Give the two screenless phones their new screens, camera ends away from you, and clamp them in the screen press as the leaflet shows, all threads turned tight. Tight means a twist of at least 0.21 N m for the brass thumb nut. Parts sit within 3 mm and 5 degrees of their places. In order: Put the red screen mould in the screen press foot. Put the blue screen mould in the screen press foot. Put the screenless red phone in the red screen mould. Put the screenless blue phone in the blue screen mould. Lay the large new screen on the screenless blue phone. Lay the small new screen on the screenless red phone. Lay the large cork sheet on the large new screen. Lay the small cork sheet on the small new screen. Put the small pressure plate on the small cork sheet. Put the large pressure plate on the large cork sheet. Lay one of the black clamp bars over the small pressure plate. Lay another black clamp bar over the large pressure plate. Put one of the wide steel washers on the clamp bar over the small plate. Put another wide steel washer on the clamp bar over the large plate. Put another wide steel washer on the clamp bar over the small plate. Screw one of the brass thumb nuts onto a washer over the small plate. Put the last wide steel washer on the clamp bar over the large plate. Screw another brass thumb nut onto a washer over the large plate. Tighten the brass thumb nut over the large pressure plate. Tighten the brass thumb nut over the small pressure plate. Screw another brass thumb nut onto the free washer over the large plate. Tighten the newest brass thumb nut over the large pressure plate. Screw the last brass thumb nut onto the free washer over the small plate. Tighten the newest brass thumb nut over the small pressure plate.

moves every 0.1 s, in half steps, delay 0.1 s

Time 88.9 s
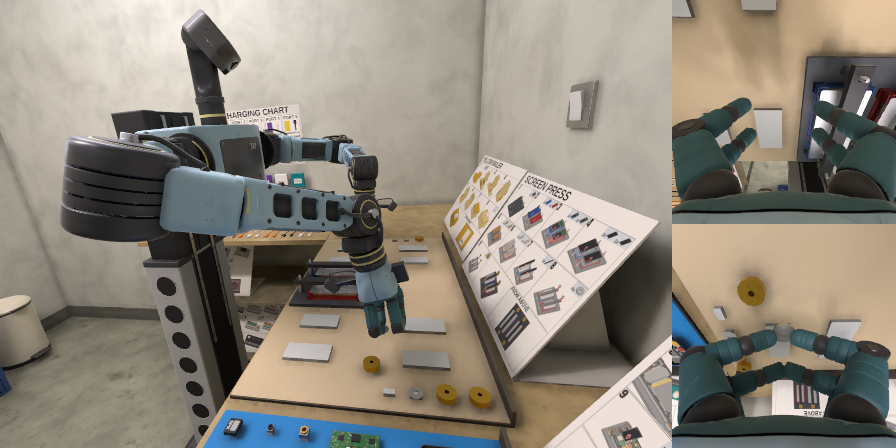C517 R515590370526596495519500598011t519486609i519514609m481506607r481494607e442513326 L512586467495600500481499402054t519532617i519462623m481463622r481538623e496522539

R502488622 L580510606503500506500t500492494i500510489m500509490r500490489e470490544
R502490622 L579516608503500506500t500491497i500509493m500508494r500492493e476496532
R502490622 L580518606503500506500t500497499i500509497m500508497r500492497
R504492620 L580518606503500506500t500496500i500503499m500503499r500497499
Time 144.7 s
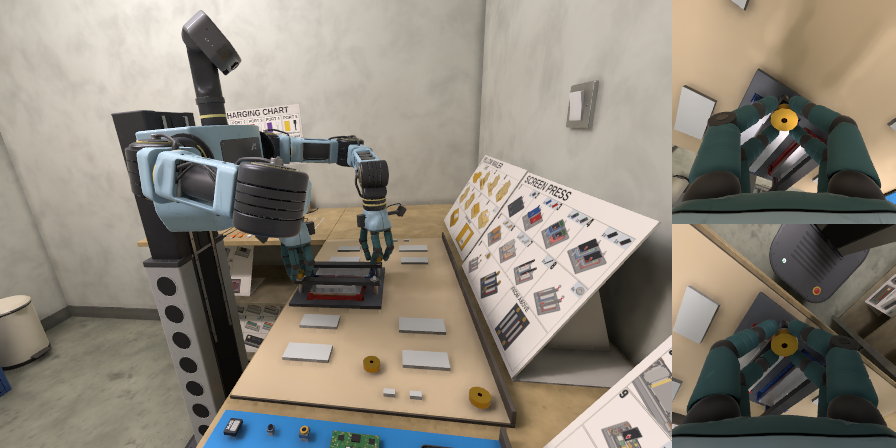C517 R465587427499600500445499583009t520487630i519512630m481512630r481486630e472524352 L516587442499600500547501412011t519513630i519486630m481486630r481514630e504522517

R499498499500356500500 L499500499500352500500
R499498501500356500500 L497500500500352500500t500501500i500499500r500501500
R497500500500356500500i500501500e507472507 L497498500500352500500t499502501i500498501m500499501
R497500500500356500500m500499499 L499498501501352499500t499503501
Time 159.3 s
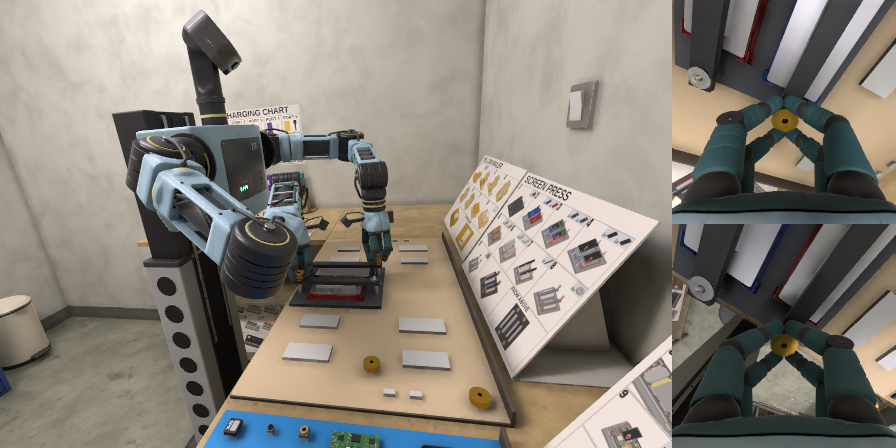C517 R465588428500600500541500409000t519492630i519508630m481508630r481491630e465544352 L516588442501600500476501597000t519507630i519492631m481495630r481508630e505517516

R497498500500454500500t500492501i500508501m500508501r500493501 L497498500500452500500t499509501i500492500m500489501r500508501
R497498500500418500500t499492502i500508501m500508501r500493501 L496498499500416500500t499508501i500492500m500489501r500509501
R497498500500388500500t499493501i500507501m500507501r500494501 L496498499500384500500t499507500i500492500m500489501r500509500
R499498501501366499500t500497500i500503500m500503500r500497500 L497498500500362500500t500503500i500496500m500495501r500506500
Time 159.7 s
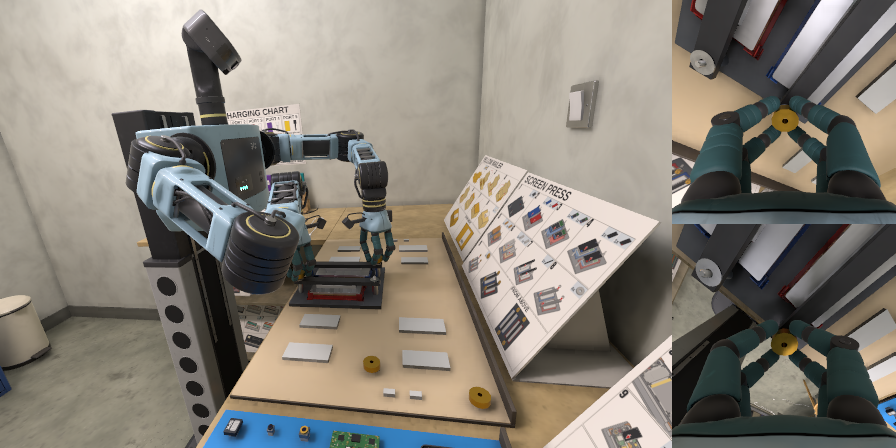C517 R465588428500600500562500421013t519485631i519515631m481514631r481486631e466542352 L516588442501600500453500588012t519515631i519487631m481487631r481514631e505518516

R500498500501358499500t500499500m500501500r500499500e514462494 L499500501500356500500t500501500i500499500m500499500r500503500
R499500501500356500500t500501500i500499500 L499500501500354500500t500499500r500499500
R497500500500356500500 L499500501500352500500
R499498501500356500500 L499498501500352500500e500500500
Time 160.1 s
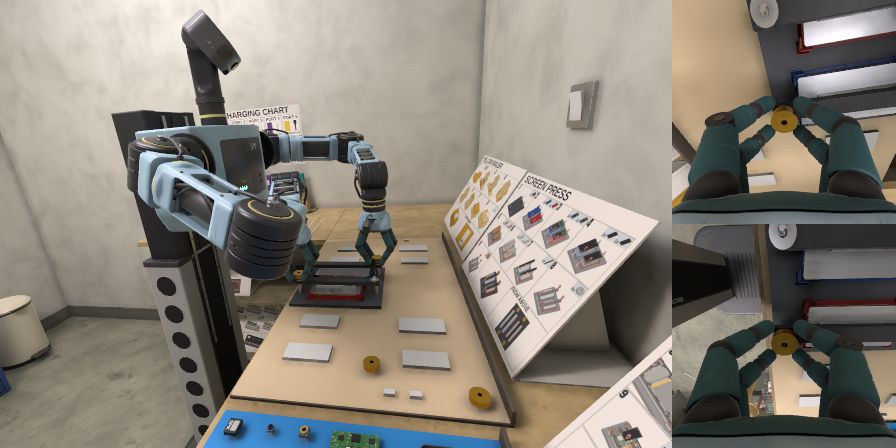C517 R465588428501600500600499491019t519483631i519517631m481517631r481483631e468536352 L516588442500600500403500524018t518517631i519483631m481483631r481519631e505519516

R497498500500356500500 L497498500500352500500
R500498500500356500500 L497498500500354500500
R499500499499356501500 L497498500500354500500
R500500500500356500500e510464501 L499500501500352500500
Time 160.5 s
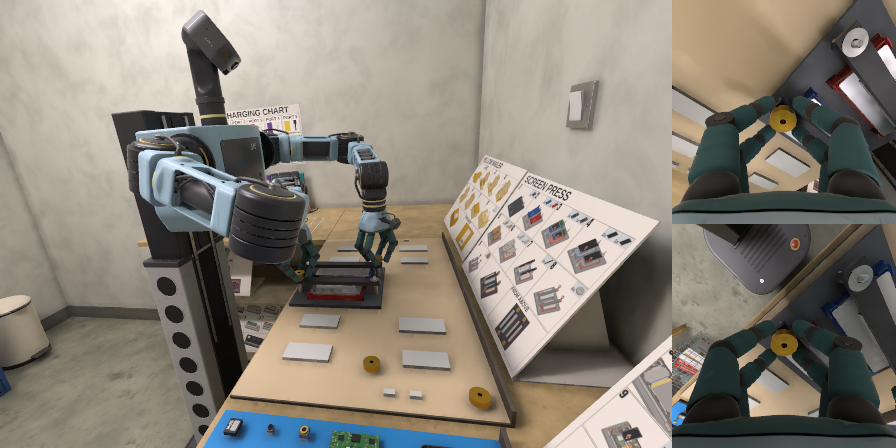C517 R465587428500600501564499577017t518483631i519517631m481517631r481483631e470530351 L516588442499600501426500432017t518516631i519483631m481483631r481517631e505520516

R499500501500356500500 L499500501500352500500
R499498501500356500500 L499500501501352499500
R497498500500356500500 L499498499501354499500
R497498500500356500500 L499498499501354499500
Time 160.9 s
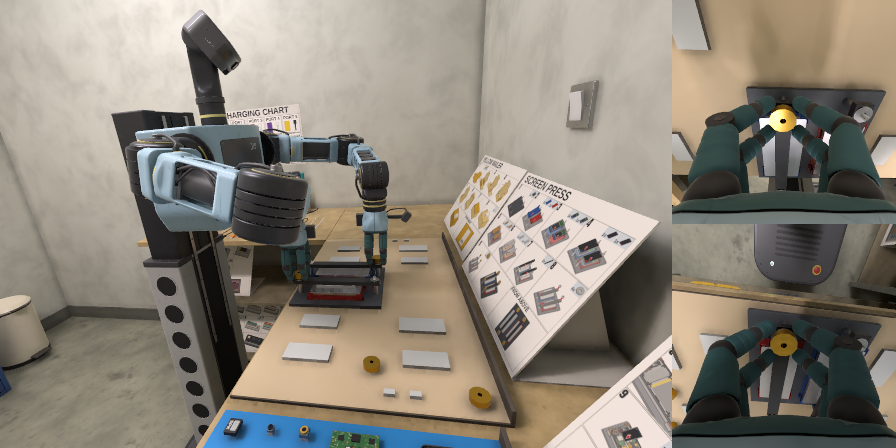C517 R465588428500600501495499600017t518483631i519517631m481517631r481483631e472525352 L516588442499600500494500400017t518516631i519483631m481483631r481517631e505521517

R497500500500356500500 L497500500500352500500
R499500501500356500500 L497500500500352500500
R499500501500356500500 L499498501500352500500
R499498501500356500500e507472507 L499498501500352500500
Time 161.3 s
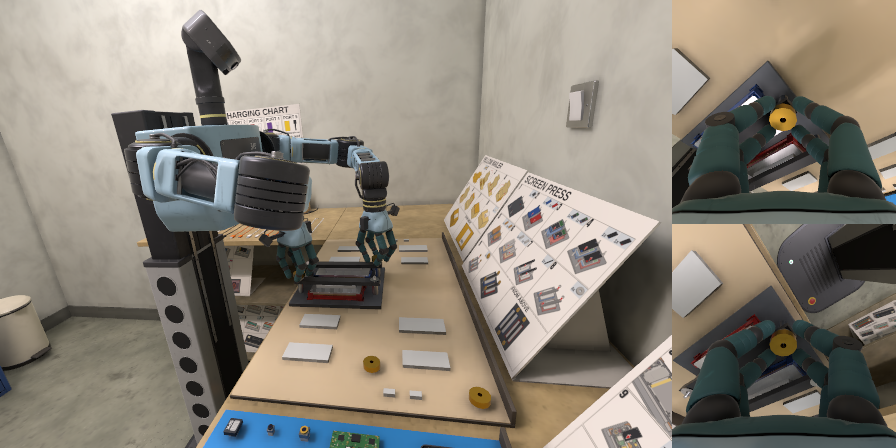C517 R465588428499600500415499552017t518483631i519517631m481517631r481483631e473520353 L516588442499600500580500440017t518516631i519483631m481483631r481517631e504524517

R499498499499356499500 L499500501500352500500
R497500500500356500500 L497500500500354500500
R499500501500356500500 L497500500500354500500
R499500501500356500500 L497500500500354500500
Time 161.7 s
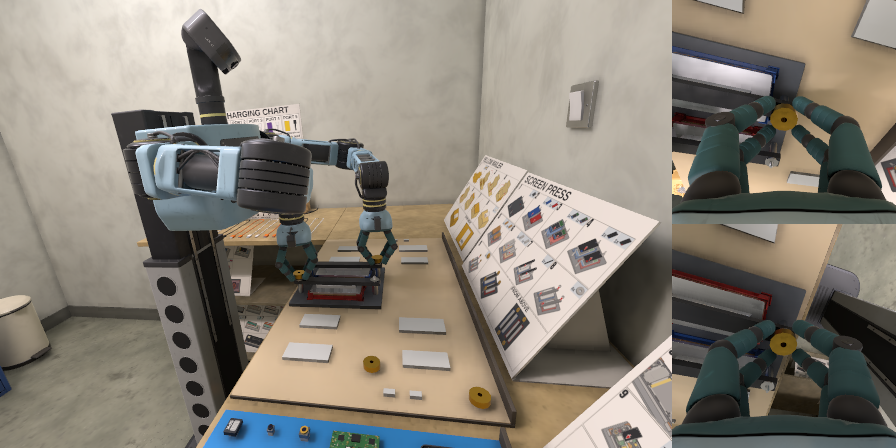C517 R465587428500600499402499480017t518483631i519517631m481517631r481483631e474517354 L516588442500600500599500512017t518516631i519483631m481483631r481517631e504525517

R500498500501356499500 L499498501500352500500e500506497
R497498500501356499500e503470506 L499498501500352500500
R497498500500364500500 L499498501500360500500
R497498500500404500500 L499498501500402500500
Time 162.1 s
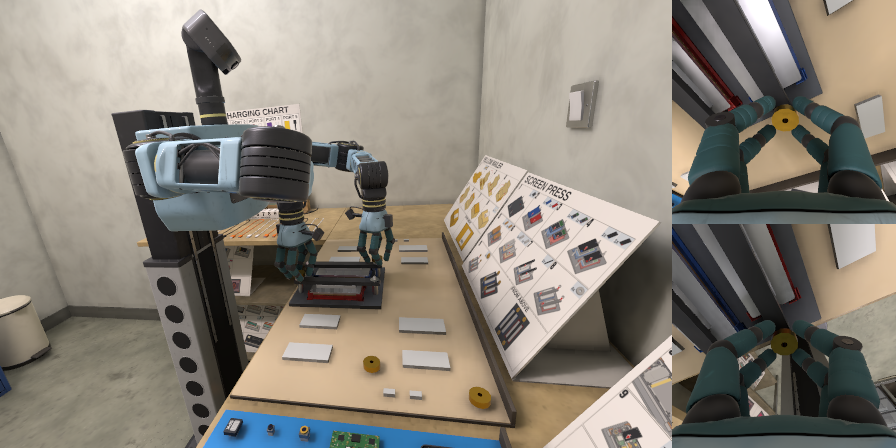C517 R465588428500600500451500413017t518483631i519517631m481517631r481483631e475513355 L516588442500600500554500584017t518516631i519483631m481483631r481517631e504527517

R499500499500450500500 L497500500500448500500
R500500500
hold
hold
